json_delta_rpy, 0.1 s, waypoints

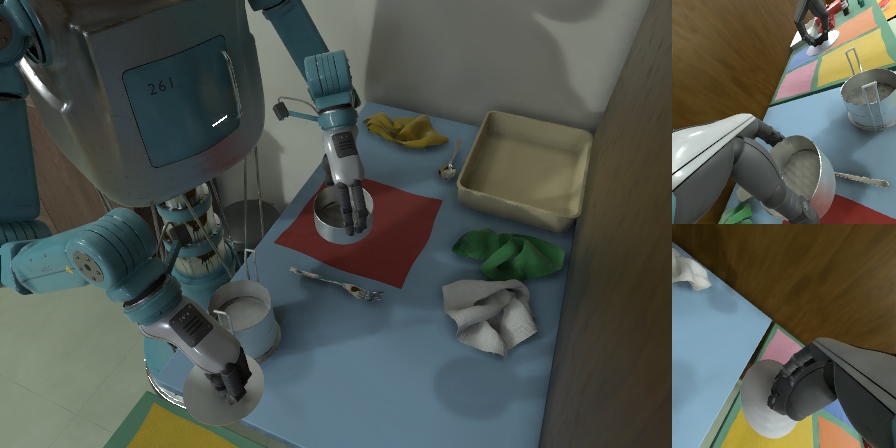R 551 -258 982, 0 0 -100, 98 17 0, 16, tips 15 30 124, 20 63 125, 4 60 125. L 432 83 981, 0 0 -100, -91 42 0, 96, tips 15 14 122, 21 -101 126, 5 -100 126. Base. Camera 890 -392 1582, -51 51 -70, 71 70 0

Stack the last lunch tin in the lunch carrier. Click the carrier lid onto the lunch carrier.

{"right": {"position": {"x": 0.2, "y": 0.5, "z": 0.2}, "rotation": {"roll": -0.2, "pitch": 0.1, "yaw": 0.1}, "grip": 0.02, "thumb": {"thumb_x": 1.5, "thumb_y": 16.8, "thumb_z": -5.9}, "index": {"index_x": -0.5, "index_y": -10.6, "index_z": -3.6}, "middle": {"middle_x": -0.2, "middle_y": -4.8, "middle_z": -2.0}}, "left": {"position": {"x": 0.1, "y": 0.3, "z": 0.1}, "rotation": {"roll": 0.2, "pitch": 0.2, "yaw": 0.6}, "grip": 0.88, "thumb": {"thumb_x": 0.0, "thumb_y": -19.9, "thumb_z": 3.9}, "index": {"index_x": -1.2, "index_y": 6.8, "index_z": 1.4}, "middle": {"middle_x": 1.0, "middle_y": 8.0, "middle_z": 0.1}}, "base": {"forward": 0.0, "left": 0.0, "turn_left": 0.1}}
